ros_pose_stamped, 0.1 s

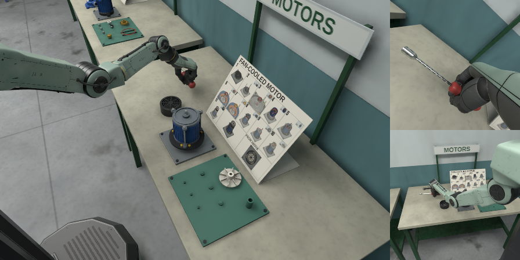R 837 128 52, -1 0 -100, 95 -30 -1, 0, tips 19 51 146, 30 62 147, 7 59 145, -13 52 68. Base. Camera 149 -704 835, 46 51 -72, 74 -67 0
pose: {position: {x: 0.8369, y: 0.1275, z: 0.0521}, orientation: {x: -0.807, y: -0.591, z: 0.002, w: 0.002}}
gripper: {position: 0.0000}
thumb: {thumb_x: 0.0193, thumb_y: 0.0507, thumb_z: 0.1460}
index: {index_x: 0.0302, index_y: 0.0615, index_z: 0.1472}
middle: {middle_x: 0.0067, middle_y: 0.0592, middle_z: 0.1453}
ring: {ring_x: -0.0131, ring_y: 0.0521, ring_z: 0.0677}
base: {forward: 0.0000, left: 0.0000, turn_left: 0.000}

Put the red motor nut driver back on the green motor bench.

pose: {position: {x: 0.8364, y: 0.1276, z: 0.0505}, orientation: {x: -0.808, y: -0.590, z: -0.002, w: 0.001}}
thumb: {thumb_x: 0.0220, thumb_y: 0.0760, thumb_z: 0.1346}
index: {index_x: 0.0266, index_y: 0.0466, index_z: 0.1403}
middle: {middle_x: 0.0066, middle_y: 0.0455, middle_z: 0.1365}
ring: {ring_x: -0.0133, ring_y: 0.0520, ring_z: 0.0677}
base: {forward: -0.0002, left: 0.0000, turn_left: 0.000}
